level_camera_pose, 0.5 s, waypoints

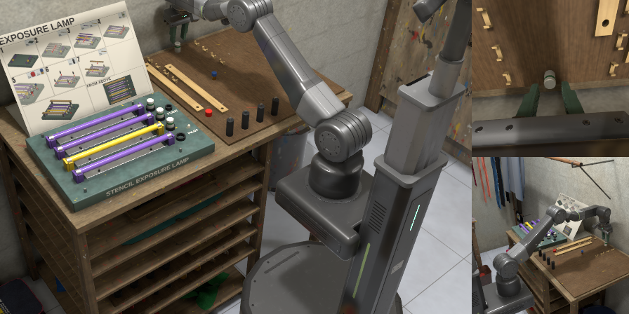R -149 1067 1864, -11 99 13, -78 0 -63, 34. Base. Camera 1135, 3 65 76, 100 -5 0
R463767716489599513422500437034 B500500500

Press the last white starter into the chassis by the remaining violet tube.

R462774717489598513422500437034
